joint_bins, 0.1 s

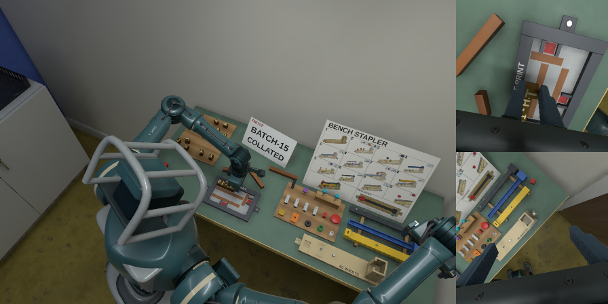R joints 125 55 -98 52 -89 102 -172, 531 -517 384, 29 -5 -96, -20 -98 -1, 110. L joints 96 26 -108 104 91 -74 10, 425 72 61, 1 0 -100, -92 -40 -1, 21. Torso joints 353. Base. Camera -37 -395 1203, 38 45 -81, 76 -65 1

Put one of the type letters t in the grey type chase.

128 128 128 128 128 128 128 255 127 128 128 128 127 128 128 0 128 128 128 128
